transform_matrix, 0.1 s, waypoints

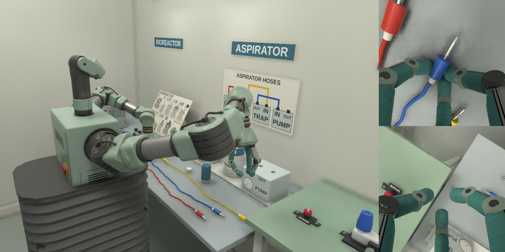R 420 -440 246, 0 -28 -96, 0 96 -28, 25, tips 0 -20 147, 18 10 147, -18 10 147. L 426 307 8, 0 0 -100, 48 88 0, 13, tips 0 12 143, 22 -10 146, -7 0 144. Base. Camera -219 -1017 679, 54 78 -31, 82 -57 2
right matrix: -1.000 0.002 0.002 0.420 0.002 0.961 -0.276 -0.440 -0.002 -0.276 -0.961 0.246; gripper: 0.025; thumb: 0.000 -0.020 0.147; index: 0.018 0.010 0.147; middle: -0.018 0.010 0.147
left matrix: -0.876 0.482 0.002 0.426 0.482 0.876 -0.001 0.307 -0.002 -0.001 -1.000 0.008; gripper: 0.013; thumb: 0.000 0.012 0.143; index: 0.022 -0.010 0.146; middle: -0.007 0.000 0.144
base: 0.000 0.000 0.000

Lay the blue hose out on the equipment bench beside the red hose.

right matrix: -1.000 0.000 -0.005 0.420 0.001 0.966 -0.257 -0.418 0.005 -0.257 -0.966 0.229; thumb: 0.000 -0.021 0.147
left matrix: -0.876 0.483 0.001 0.427 0.483 0.876 -0.002 0.307 -0.002 -0.001 -1.000 0.008; gripper: 0.014; thumb: 0.000 0.014 0.143; index: 0.023 -0.010 0.145; middle: -0.008 -0.001 0.144
base: 0.000 0.000 0.002
